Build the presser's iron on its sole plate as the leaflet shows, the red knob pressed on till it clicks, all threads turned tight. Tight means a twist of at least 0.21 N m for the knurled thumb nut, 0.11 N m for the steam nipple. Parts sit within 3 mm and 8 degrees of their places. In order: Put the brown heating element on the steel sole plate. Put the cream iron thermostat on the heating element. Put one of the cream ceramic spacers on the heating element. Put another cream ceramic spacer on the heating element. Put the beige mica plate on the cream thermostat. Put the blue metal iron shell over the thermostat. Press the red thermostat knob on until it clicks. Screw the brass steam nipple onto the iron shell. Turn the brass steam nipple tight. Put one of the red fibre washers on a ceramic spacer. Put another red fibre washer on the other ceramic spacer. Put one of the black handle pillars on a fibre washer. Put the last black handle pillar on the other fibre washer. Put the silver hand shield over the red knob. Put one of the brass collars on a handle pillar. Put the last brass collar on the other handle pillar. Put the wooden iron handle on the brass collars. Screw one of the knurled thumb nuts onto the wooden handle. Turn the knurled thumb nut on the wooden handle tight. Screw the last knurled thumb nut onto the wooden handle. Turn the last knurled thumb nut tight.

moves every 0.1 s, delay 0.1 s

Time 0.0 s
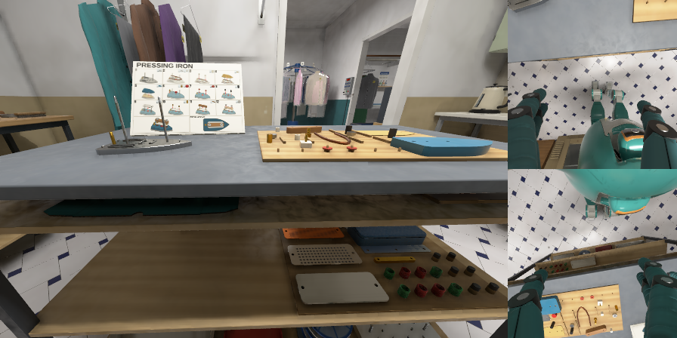C521 R535453271501600500401501511126t500425646i512574647m488574647e607412262 L471469291499600500599501490126t500575645i512426647m488426647e398425284 E506522

hold
R500497499e499503506 L500496500e501503504
R500489498501500500500e497504514 L500488499501500500500e503505509
R500479498e495499515 L500479499e504500509
R500473498501500500500e493493511 L500473498501500500500e505494506
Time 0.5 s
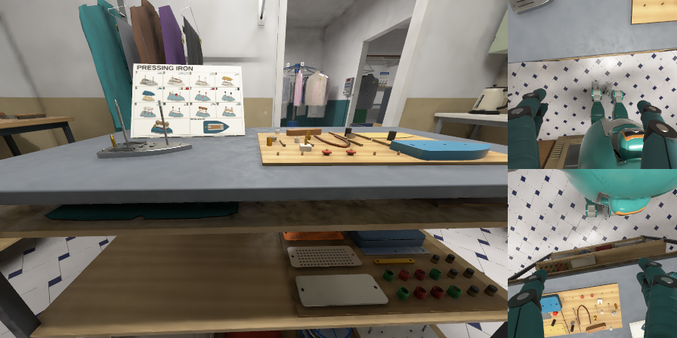C522 R532453271500600501401500510126t500425646i512574647m488574647e603417267 L469469291500600501600501490126t500575645i512426647m488426647e397430287 E506522

R500472498e492491507 L500472498501500500500e506492503
R500477499e493491504 L500477499e506493501
R500481501e494492501 L500481500e505493499
R500485502e496492497 L500485502499500500500e504493495
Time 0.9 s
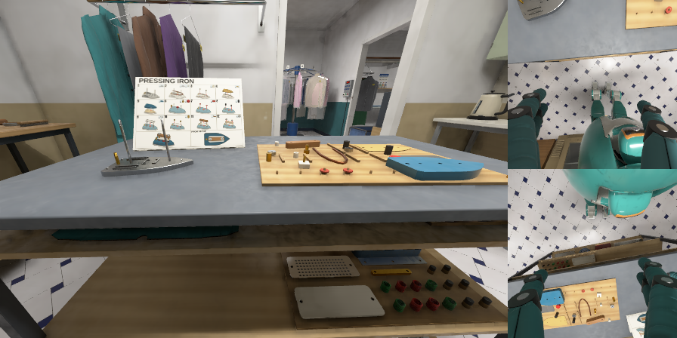C523 R530452269500600502400500510126t500425646i512574647m488574647e599424268 L467468289500600502600501491126t500575645i512426647m488426647e397437286 E506522

R500495504498500500500e497501500 L500496503498500500500e503502498
R501503504e498508504 L500504503e503509502
hold
R500499501 L500499501500500500500
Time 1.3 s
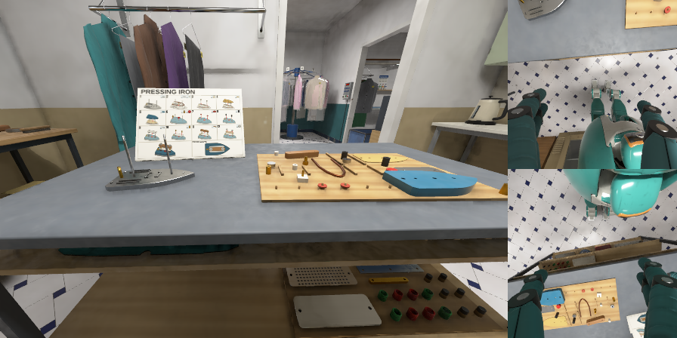C522 R533461269500600499401500510126t500425646i512574647m488574647e600434267 L469477290500600499600500490126t500575645i512426647m488426647e401447285 E506522

hold
hold
B500500502
L500499500 B501499508
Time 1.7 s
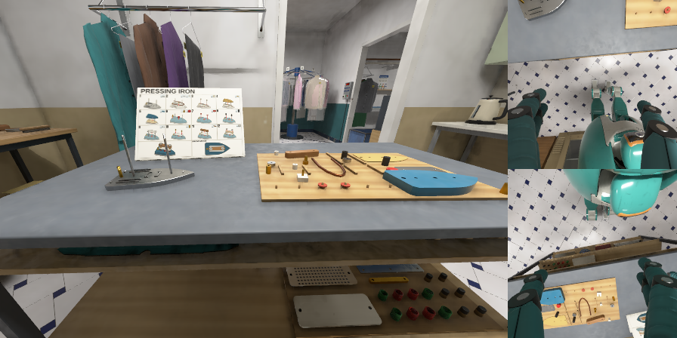C522 R533460269500600500401500510126t500425646i512574647m488574647e600434268 L469476289500600499600500490126t500575645i512426647m488426647e401447285 E506522

B503497517
B505495526
B506494534
B507493542
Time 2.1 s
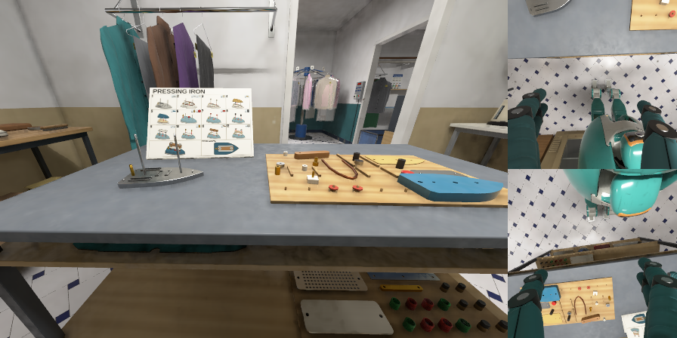C521 R525464269500600500400500509126t500425646i512574647m488574647e592438268 L461480288500600499600500492126t500575645i512426647m488426647e393452283 E506522

B509492550
B510491558
B511490564
B512489568
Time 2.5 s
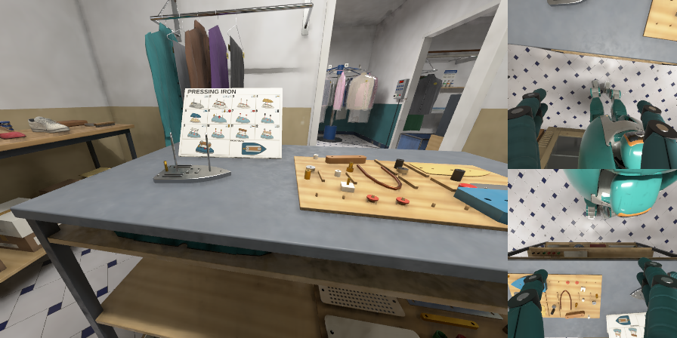C522 R532460271500600500400500507126t500425646i512574647m488574647e600433272 L468476289500600500600500494126t500575645i512426647m488426647e400447283 E506522

B513488572
B514487577
B515487580
B515487581
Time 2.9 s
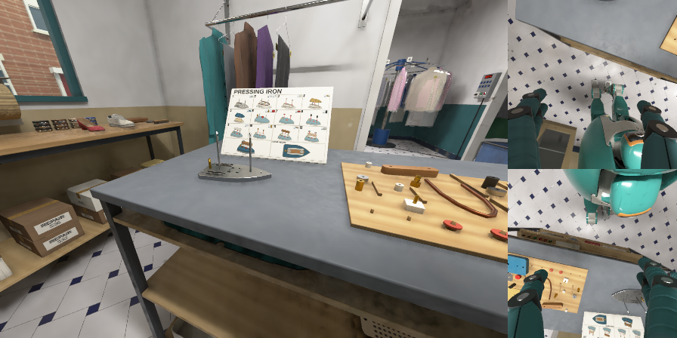C522 R531462275500600500400500507126t500425646i512574647m488574647e600436272 L467478293500600500600500493126t500575645i512426647m488426647e401450290 E506522

B515487582
B515487581
B514488580
B514488578
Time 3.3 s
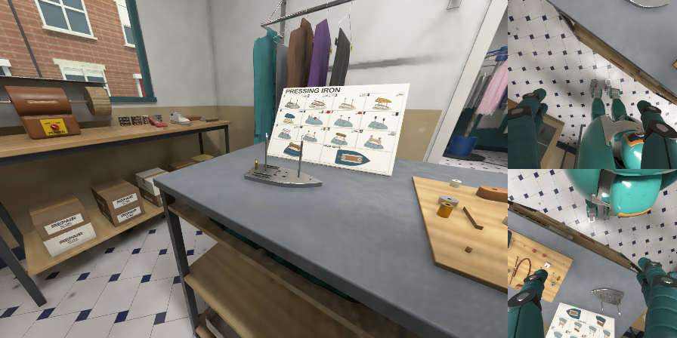C522 R530461270500600500400500508126t500425646i512574647m488574647e598435267 L466477289500600500600500493126t500575645i512426647m488426647e400448286 E506522

B513488575
B513489570
B512490565
B511490560
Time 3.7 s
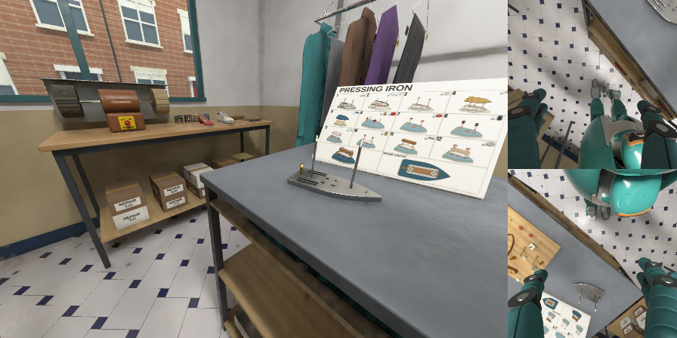C522 R531461272500600500400500506126t500425646i512574647m488574647e598435273 L467477289500600500600500494126t500575645i512426647m488426647e399449283 E506522

B509491553
B508493545
B506494538
B505495530
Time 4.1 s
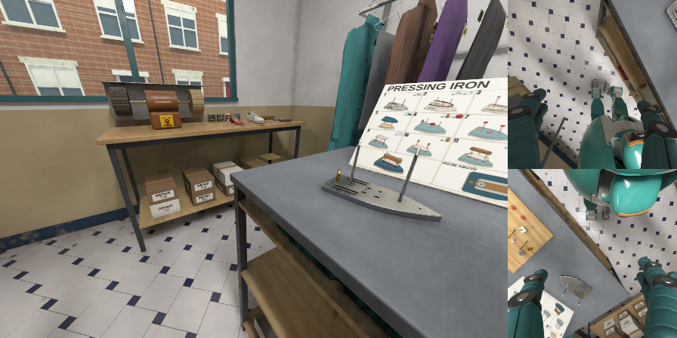C522 R530463270500600500400500507126t500425646i512574647m488574647e597436270 L465479288500600500600500493126t500575645i512426647m488426647e398450282 E506522

B503496521
B502498511
hold
hold
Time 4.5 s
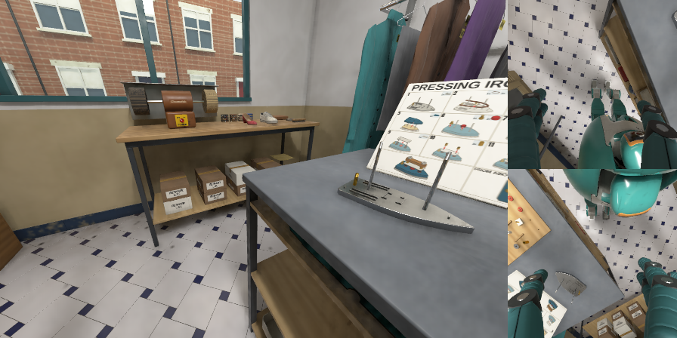C522 R531461267500600500401500511126t500425646i512574647m488574647e598435265 L467477288500600500599500490126t500575645i512426647m488426647e399449284 E506522

hold
E487500
E462501
E428501
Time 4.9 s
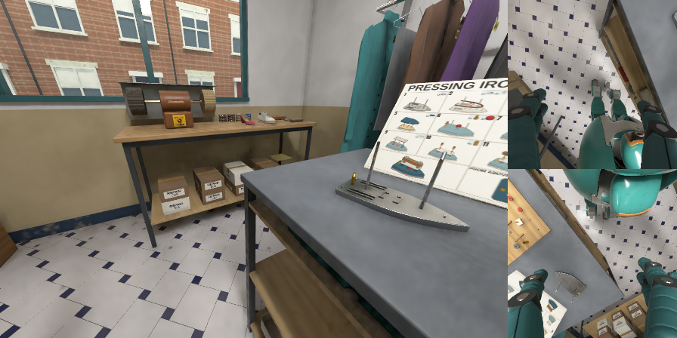C522 R530461267500600500400500510126t500425646i512574647m488574647e597435266 L466477287500600500600500491126t500575645i512426647m488426647e399449283 E503522

E396502
E373502
E362503
E365503
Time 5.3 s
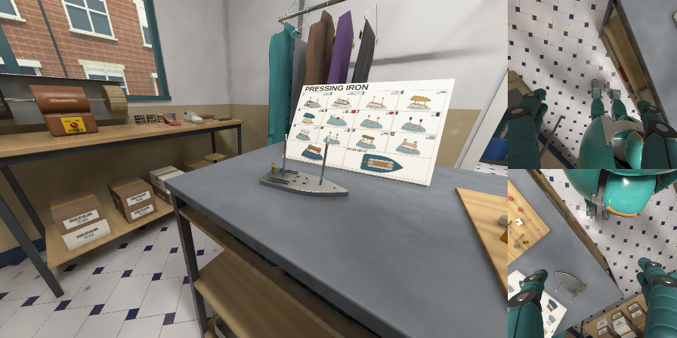C522 R513460277500600500404500472126t500425646i512574647m488574647e576434300 L446476272500600499596500528126t500575645i512426647m488426647e385448243 E479522

E382502
E412501
E448501
hold
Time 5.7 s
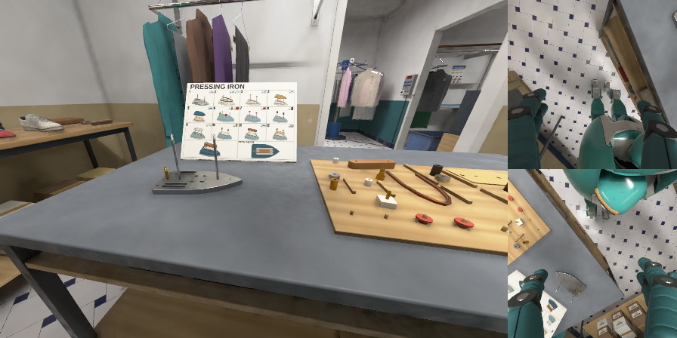C523 R485461276500600500432500427126t500425646i512574647m488574647e527434328 L430477237500600499568500573126t500575645i512426647m488426647e392448181 E451523

hold
hold
hold
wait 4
R499500500499501501500
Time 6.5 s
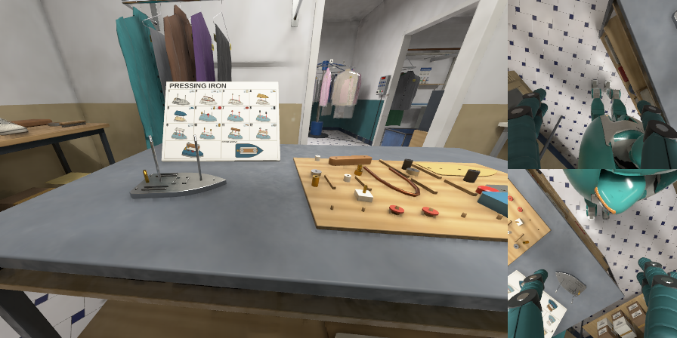C523 R479462272500600500439500421126t500425646i512574647m488574647e516436328 L429478228500600499561500579126t500575645i512426647m488426647e396449169 E448523

R498501499499503501500
R496502499498505502500
R495502499498506503500
R494502499497507503500
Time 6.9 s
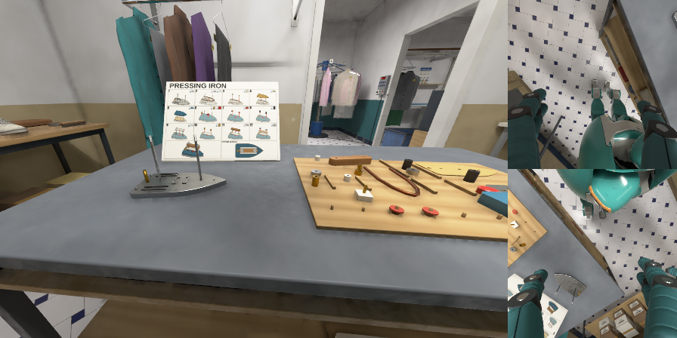C523 R478462272497600498434497425126t500425646i512574647m488574647e517436329 L429478228500600499561500579126t500575645i512426647m488426647e396449169 E448523

R493502498496508504500
R492502499496510505500e509499503
R491502498495511505500e510498503
R489502498494512506500
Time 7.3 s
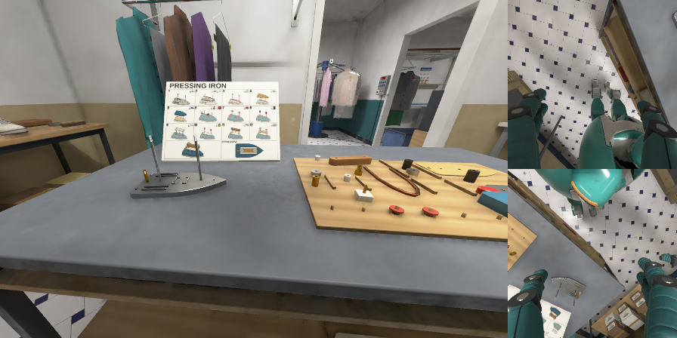C523 R475463271491599493426489434126t500425646i512574647m488574647e519436330 L429478228500600500561500579126t500575645i512426647m488426647e396449169 E448523

R487502499493514506500
R487501500493515507500
R486500500492516508500e513500504
R484500500491517508500e515499504
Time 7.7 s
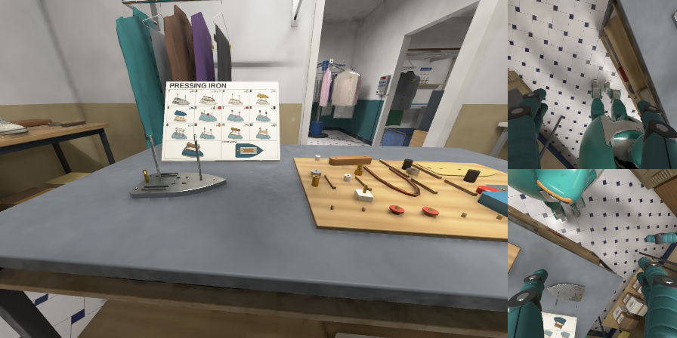C523 R469464270480597486415476453126t500425646i512574647m488574647e523437331 L429478229500600499561500579126t500575645i512426647m488426647e396449169 E448523

R483499501490517508500e515500504
R482498502488518509500e515502504
R482497504487519509500e516505506
R482495505487519509500e516502504
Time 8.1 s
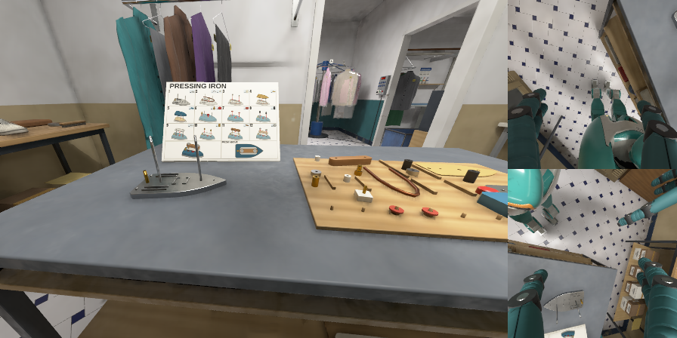C523 R461464270463591479410460482126t500425646i512574647m488574647e529437333 L429478229500600499561500579126t500575645i512426647m488426647e396449169 E448523

R481493505486518510500e518502504
R481492506485518511500e519503504
R482491508483519511500e520504504
R483489509482519511500e521504504
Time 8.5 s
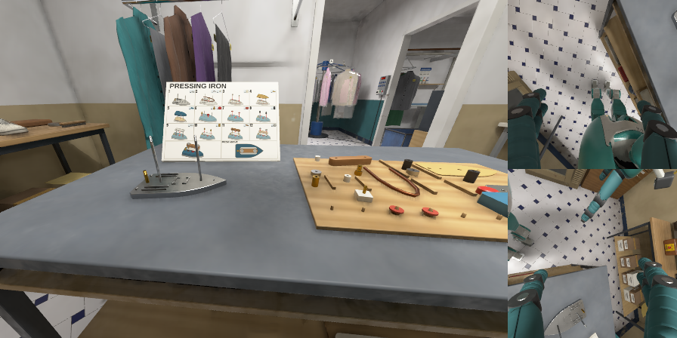C523 R451460273442576473419446523126t500425646i512574647m488574647e538439336 L429478228500600499561500579126t500575645i512426647m488426647e396450169 E448523

R484486510481517511500e522502502
R485484511480516511500e523502502
R488483512479515512500e522504501
R490483512478514512500e525505502
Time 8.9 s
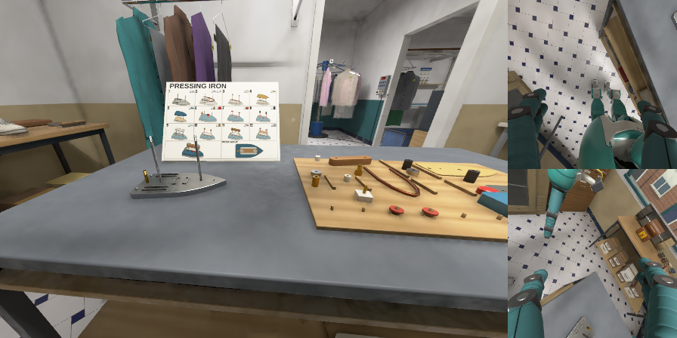C523 R445454277426560470435446553126t500425646i512574647m488574647e545439336 L429478228500600500561500579126t500575645i512426647m488426647e396449169 E448523

R493479512477512513500e525502499
R497479511476510512500e525502498
R500479510476508512500e525503498
R503477509476505513500e525503497
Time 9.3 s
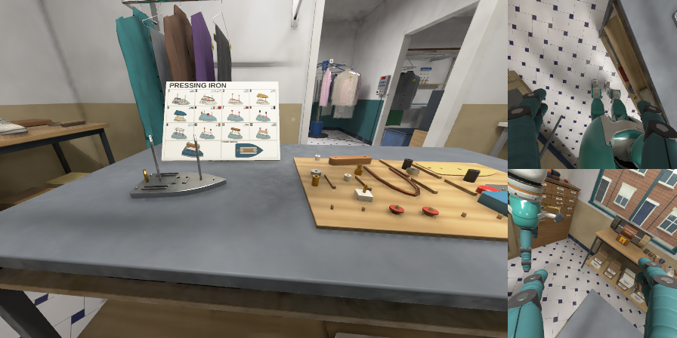C523 R442442282410530468458463582126t500425646i512574647m488574647e558441336 L429478228500600500561500579126t500575645i512426647m488426647e396449169 E448523

R506479506477501513500e523504497
R509479502478498512500e520503496
R511479498481495512500e517503498
R513482491484491513500e512505499
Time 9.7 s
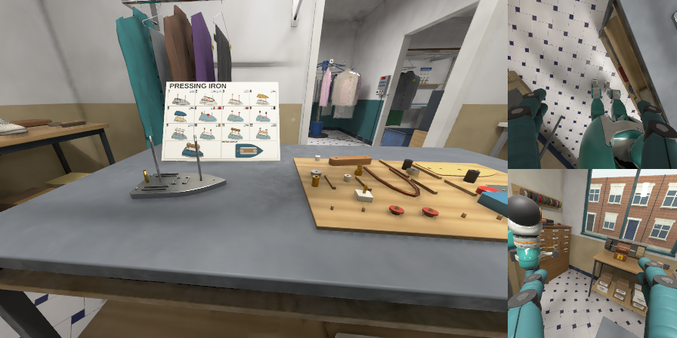C523 R445434283408506462462482591126t500425646i512574647m488574647e566442335 L429478228500600500561500579126t500575645i512426647m488426647e396449169 E448523

R514483484489487515500
R514488477494483517500
R514492468500480521500
R515496459505478526500
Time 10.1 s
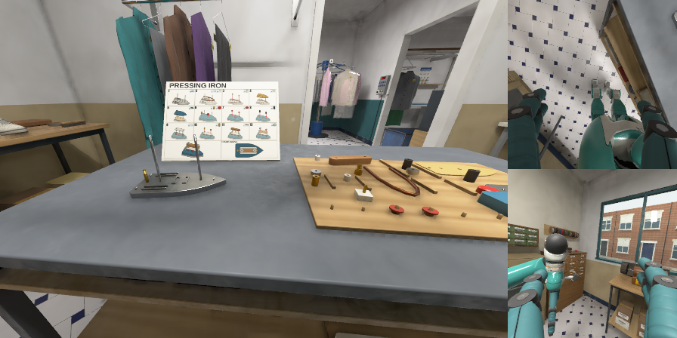C523 R451427275420479444446484583126t500425646i512574647m488574647e568444335 L429478228500600500561500579126t500575645i512426647m488426647e396449169 E448523

R517499455508478532500
R521501455507480537500e452523512
R525503460504483540500e448527508
R529504466499486541500e449531505
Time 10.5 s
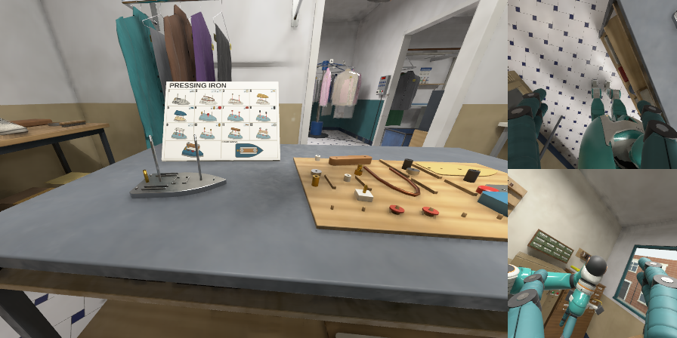C523 R462426254464451420444443560126t500425646i512574647m488574647e546455340 L429478228500600500561500579126t500575645i512426647m488426647e396449169 E448523

R534504473494488541500e450534500
R538504481488490541500e451536495
R540503489482491541500e452538491
R542501497476492538500e453539486
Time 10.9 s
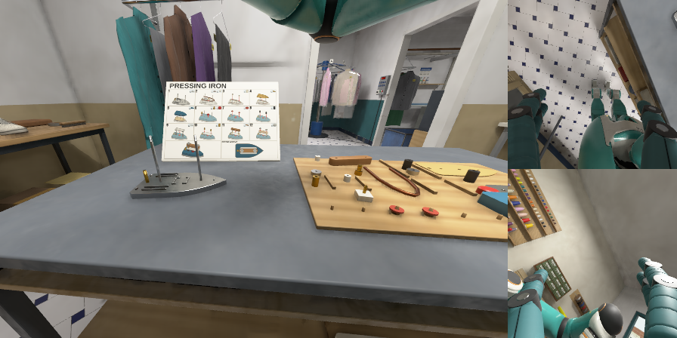C523 R477427246506433426472428563126t500425646i512574647m488574647e531466340 L429478228500600499561500579126t500575645i512426647m488426647e396449169 E448523

R542497505470493535500e455538482
R541493515465493532500e456536477
R539491525461492529500e458533473
R535491534458491525500e460530469
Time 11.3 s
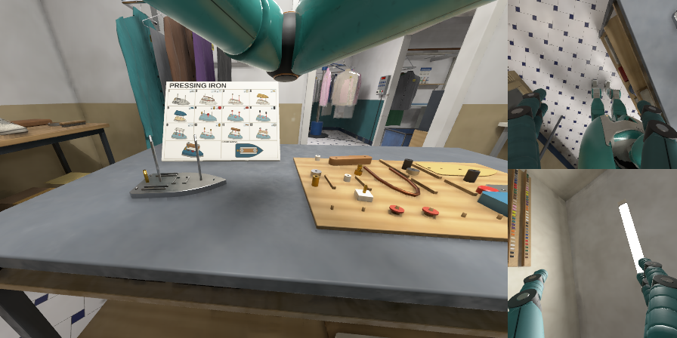C523 R496424251551421466495458590126t500425646i512574647m488574647e512483332 L429478228500600499561500579126t500575645i512426647m488426647e396449169 E448523

R529493541454490520500e462527465
R523498547452489516500e463524462
R516506551451489513500e466522460
R509514551450488511500e468519457
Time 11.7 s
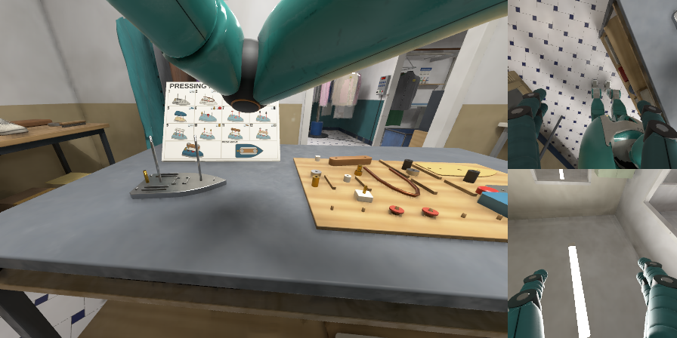C523 R509424271572436527485523596126t500425646i512574647m488574647e495495318 L429478228500600499561500579126t500575645i512426647m488426647e396449169 E448523

R504519549449488510500e470512454
R500521543451490509500
R499519536457494508500
R501513529465498508500e480493470
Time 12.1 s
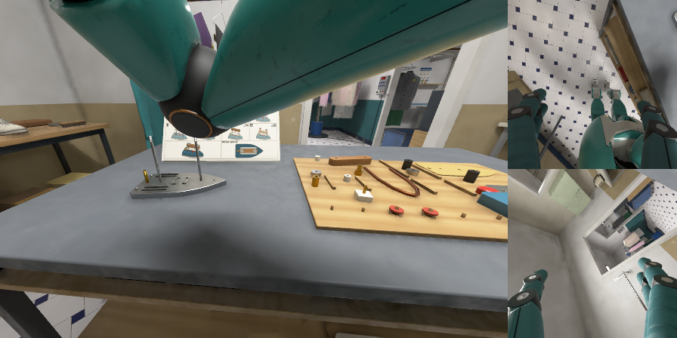C523 R510433292571484568466578553126t500425646i512574647m488574647e483501299 L429478228500600500561500579126t500575645i512426647m488426647e396449169 E448523

R503507525471501508500e483489475
R504503522475503507500e486485481
R505501520477505505500e488483485
R504502520478505504500e490485486
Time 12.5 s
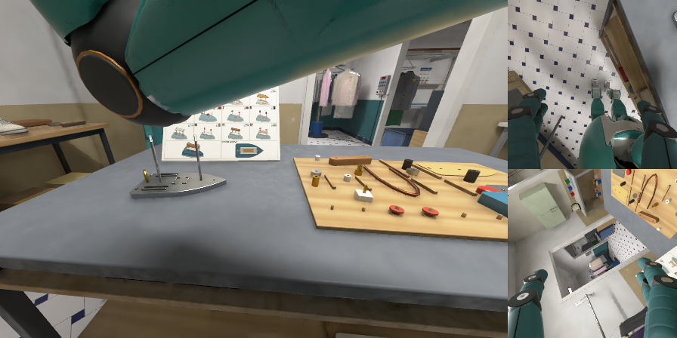C523 R512437304574525563458589514126t500425646i512574647m488574647e475494287 L429478228500600500561500579126t500575645i512426647m488426647e396449169 E448523

R503504520479503503500e491485486
R502505519479502503500e492485486
R501508519479501502500e492486486
R500510519480500502500e493486487
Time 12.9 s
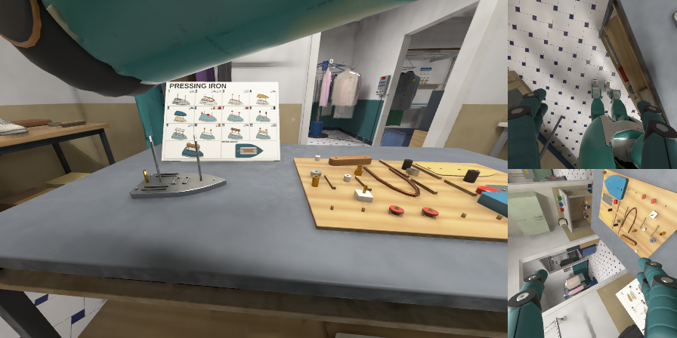C523 R512440311575544550454588490126t500425646i512574647m488574647e472489283 L429478228500600499561500579126t500575645i512426647m488426647e396449169 E448523

R500512519481499502500e494487488
R501512519482497503500e494485489
R501514519484496504500e495485490
R502516519486496506500e496485492
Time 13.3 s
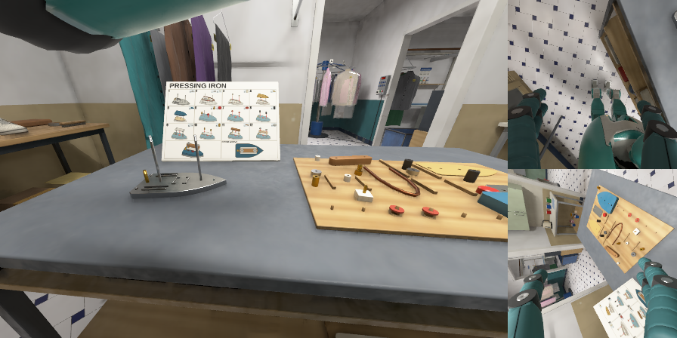C523 R513446320571561535451579462126t500425646i512574647m488574647e469482277 L429478228500600499561500579126t500575645i512426647m488426647e396449169 E448523

R503517519487495507500e497484493
R503518518489495509500e497483494
R503519517491495510500e497483495
R503521516492495510500e498483496
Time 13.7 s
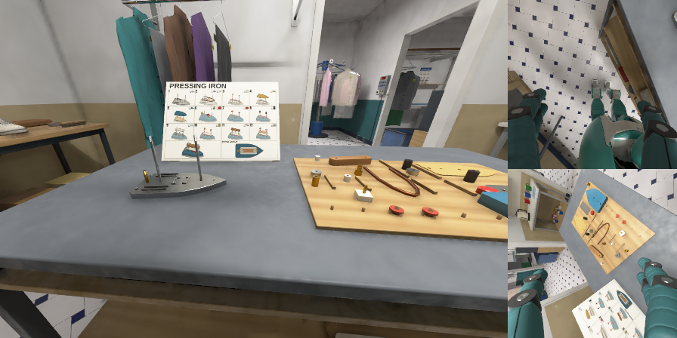C523 R514455328561575527445564446126t500425646i512574647m488574647e467474274 L429478228500600499561500579126t500575645i512426647m488426647e396450169 E448523

R502521515492496511500e499483496
R501521513493496512500e499482497
R499522511494496512500e499484497
R497522509494496511500e499486496
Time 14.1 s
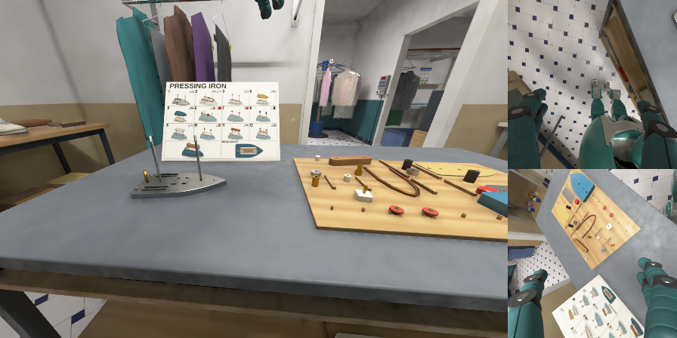C523 R514463333547585522440549437126t500425646i512574647m488574647e467469273 L429478228500600499561500579126t500575645i512426647m488426647e396449169 E448523

R496520508495497510500e500484496
R495520506495497510500e500486496
R494520504495497510500e500487496
R493519503496497510500e501487496
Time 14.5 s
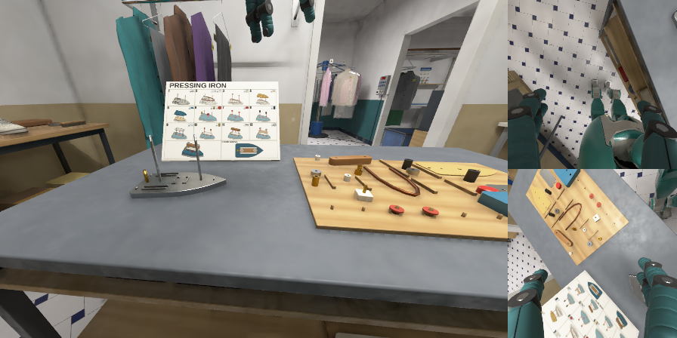C523 R511472336533593516437534430126t500425646i512574647m488574647e467462272 L429478229500600499561500579126t500575645i512426647m488426647e396449169 E448523

R492518502496498509500e501488495
R491517500496498508500e501489496
R491516499496498508500e501490496
R491515499496498507500e501491497
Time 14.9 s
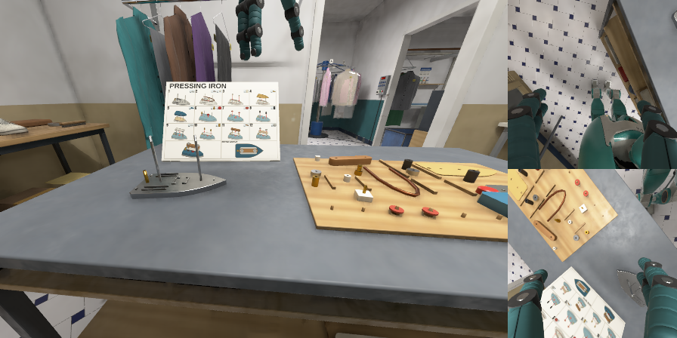C523 R507481336520598510435521426126t500425646i512574647m488574647e467457270 L429478228500600499561500579126t500575645i512426647m488426647e396449169 E448523

R492513498497499506500e501491497
R492513498497499506500e501492498
R492511497497498506500e501492497
R492509497497498505500e501492497
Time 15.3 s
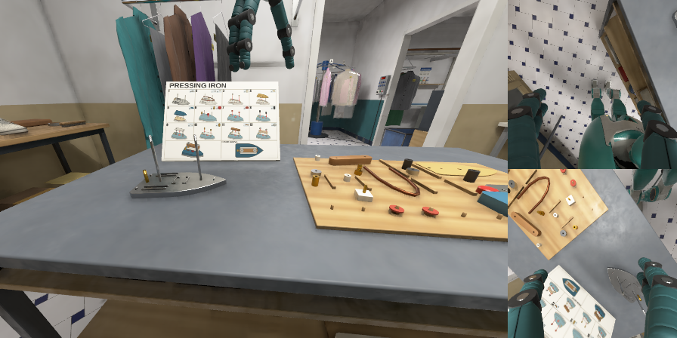C523 R504486335510599505435511424126t500425646i512574647m488574647e468454269 L429478229500600499561500579126t500575645i512426647m488426647e396449169 E448523

R493509497498499504500e501494497
R494508498498500504500e501495498
R494506498498500504500e501495498
R495506498498499503500e500497498
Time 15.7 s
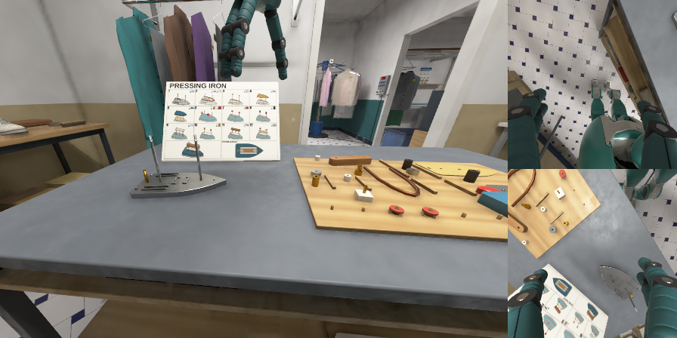C523 R500490334504600502436504423126t500425646i512574647m488574647e468451267 L429478228500600500561500579126t500575645i512426647m488426647e396449169 E448523

R496504498499499502500e500498498
R497503498499499502500e500498498
R498502499e500498499
Re500499499
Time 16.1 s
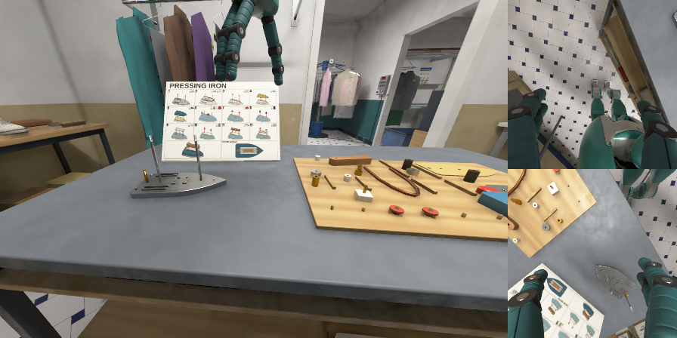C523 R499492333500600500437500422126t500425646i512574647m488574647e468450267 L429478228500600500561500579126t500575645i512426647m488426647e396449169 E448523

R499501500
hold
hold
hold
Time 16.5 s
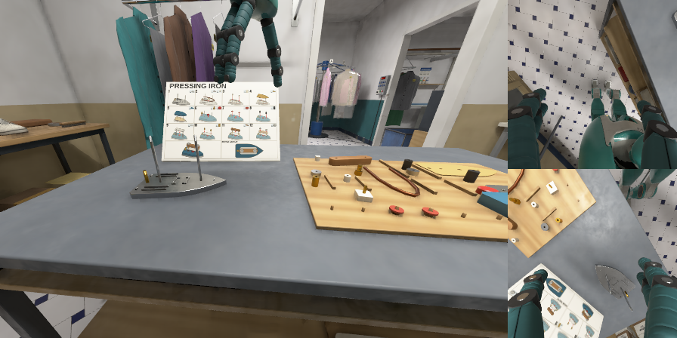C523 R498493333500600500437500422126t500425646i512574647m488574647e468450267 L429478228500600499561500579126t500575645i512426647m488426647e396449169 E448523

R500499500
hold
hold
R500499500
hold
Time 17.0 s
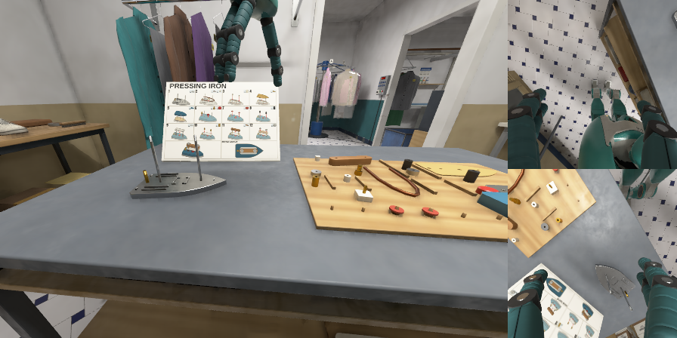C523 R498492333500600500437500422126t500425646i512574647m488574647e468450267 L429478228500600499561500579126t500575645i512426647m488426647e396449169 E448523

hold
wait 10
R506504501500503500500t500507500i500493500m500493500e501494501
R514508502500505500500t500512500i500488500m500488500e503489504
R525514504500508500500t500511500i500489500m500489500e503494512
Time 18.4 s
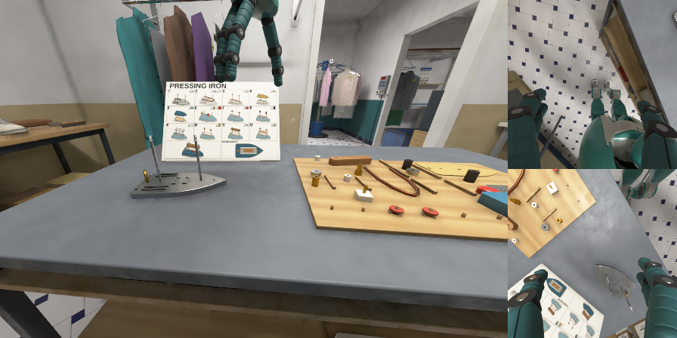C523 R500493334500600500435500424123t500429646i512569647m488569647e469447267 L429478228500600499561500579126t500575645i512426647m488426647e396450169 E448523

R534518505500511500500t500509499i500490499m500490499
R540524506500513500500t500507500i500489500m500489500
R543525507500515500500t500506500i500489500m500489500
R544525507500515500500t500506500i500488500m500488500
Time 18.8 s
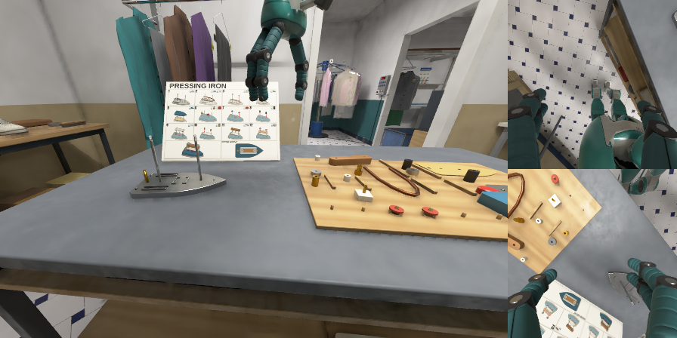C523 R513500335500600500425500434099t500440646i512557647m488557647e470448275 L429478229500600500561500579126t500575645i512426647m488426647e396449169 E448523

R545525507500515500500t500507500i500489497m500489497
R545525507500515500500t500507499i500489492m500489492
R544525507500515499500t500508500i500487486m500487486e516509540
R544525507501515499500t500509497i500488487m500488487
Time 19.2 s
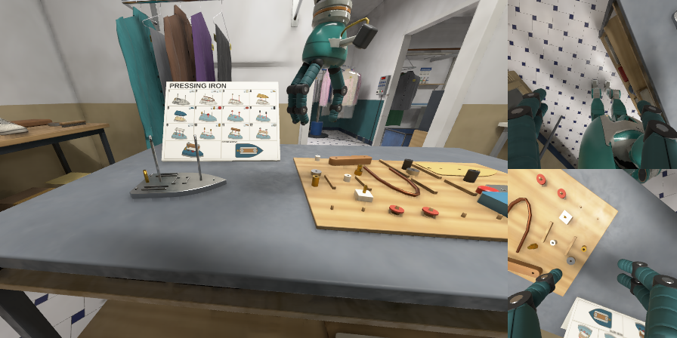C523 R532511339499600499412499453076t500448646i512542644m488542644e474452293 L429478228500600500561500579126t500575645i512426647m488426647e396449169 E448523

R544524506501515500500t500509494i500489492m500489492
R544524506500515500500t500509491i500490497m500490497
R544525507500514500500t500513487i500490499m500490499
R544526507500514499500t500511489i500487499m500487499
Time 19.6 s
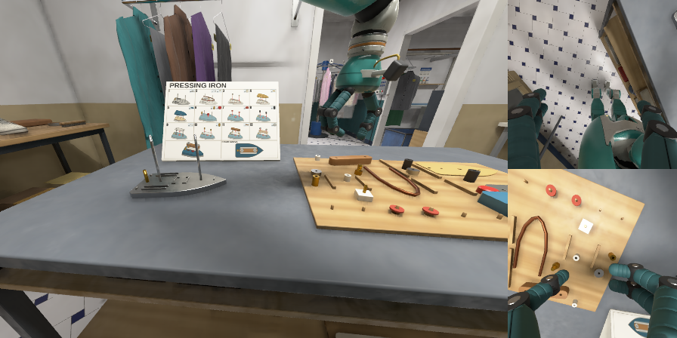C523 R554523342499600499403499477047t500462638i512526631m488526631e488459315 L429478228500600500561500579126t500575645i512426647m488426647e396449169 E448523

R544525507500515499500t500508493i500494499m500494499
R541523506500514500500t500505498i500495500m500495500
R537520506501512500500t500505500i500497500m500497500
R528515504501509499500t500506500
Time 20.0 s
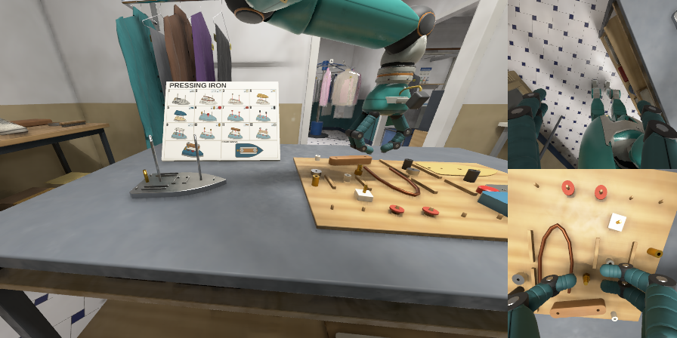C523 R570533345499600499400499495029t500472629i512517630m488517630e499465326 L429478228500600500561500579126t500575645i512426647m488426647e396449169 E448523

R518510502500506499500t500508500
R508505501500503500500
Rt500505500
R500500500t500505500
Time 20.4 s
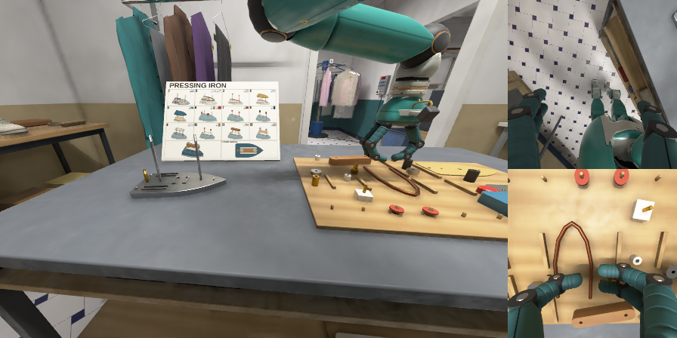C523 R579538346500600500400500506018t500480629i512515631m488515631e507468331 L429478228500600500561500579126t500575645i512426647m488426647e396449169 E448523

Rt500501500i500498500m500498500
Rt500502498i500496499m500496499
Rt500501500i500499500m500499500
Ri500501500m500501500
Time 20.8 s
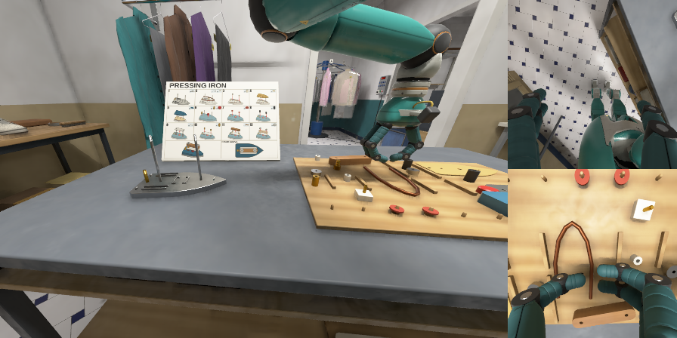C523 R579538346500600500400500505013t500483629i512513630m488513630e507468331 L429478228500600499561500579126t500575645i512426647m488426647e396449169 E448523

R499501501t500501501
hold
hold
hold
